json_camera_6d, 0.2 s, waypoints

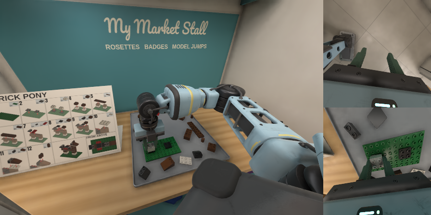R -49 169 473, -1 85 52, 95 -15 26, 30. L -92 1091 175, 23 93 30, -71 37 -60, 60. Base. Head -45 31. Camera 1286, 0 -86 -51
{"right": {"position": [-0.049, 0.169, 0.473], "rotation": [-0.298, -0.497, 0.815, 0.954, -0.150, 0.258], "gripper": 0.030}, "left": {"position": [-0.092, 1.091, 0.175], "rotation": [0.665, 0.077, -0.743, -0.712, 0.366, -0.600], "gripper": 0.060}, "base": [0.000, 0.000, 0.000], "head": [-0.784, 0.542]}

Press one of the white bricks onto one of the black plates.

{"right": {"position": [-0.047, 0.177, 0.477], "rotation": [-0.298, -0.488, 0.820, 0.955, -0.154, 0.255], "gripper": 0.000}, "left": {"position": [-0.092, 1.091, 0.175], "rotation": [0.665, 0.076, -0.743, -0.712, 0.365, -0.600], "gripper": 0.060}, "base": [0.000, 0.000, 0.000], "head": [-0.784, 0.542]}
